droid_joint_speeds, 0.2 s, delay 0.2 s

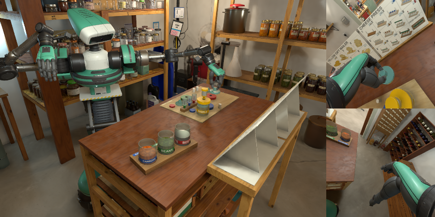R joints 99 64 -47 127 -93 109 -122, 375 -211 359, 0 0 -100, 100 0 0, 96, tips 15 -12 123, 21 106 124, 4 106 125, -13 107 122, -28 104 102. L joints 60 90 -39 79 76 -71 18, 466 641 228, 0 0 -100, -87 -48 0, 8, tips 15 -31 124, 17 -62 125, 7 -45 63, -10 -43 56, -22 -41 51. Torso joints 284. Base. Camera 1502 -30 686, -85 28 -45, 32 95 0

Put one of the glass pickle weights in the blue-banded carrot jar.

[-0.02, 0.01, 0.00, 0.01, 0.00, -0.01, 0.00, 0.00, 0.000, 0.000, 0.000, 0.000, 0.000, 0.000, 0.000, 0.000, 0.000, 0.000, 0.000, 0.000, 0.000, 0.000, 0.000, 0.36, -0.50, -0.26, 0.06, -0.33, -0.16, 0.19, 1.00, 0.000, 0.000, 0.000, 0.000, 0.000, 0.000, 0.000, 0.000, 0.000, 0.000, 0.000, 0.000, 0.000, 0.000, 0.000, 0.006, 0.000, 0.000, 0.00]
